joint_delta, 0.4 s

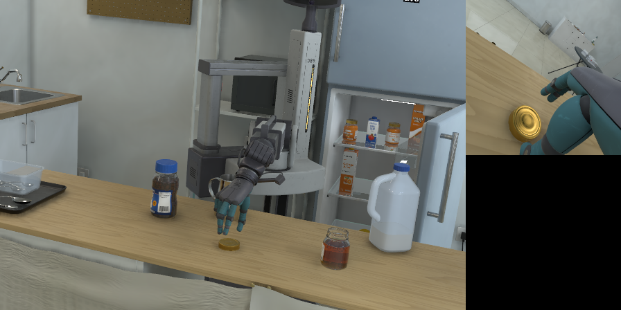R joints 33 96 146 -22 -53 30, 662 -455 51, 10 -15 -98, 54 -82 18, 76, tips 15 3 123, 24 94 122, 6 93 123, -9 32 78, -19 33 70. Torso joints 508. Camera 2077 -1174 670, -87 43 -25, 43 90 8

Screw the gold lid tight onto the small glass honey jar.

R516492543573416452501t500498500i500499501m500500499r500499500l501500501
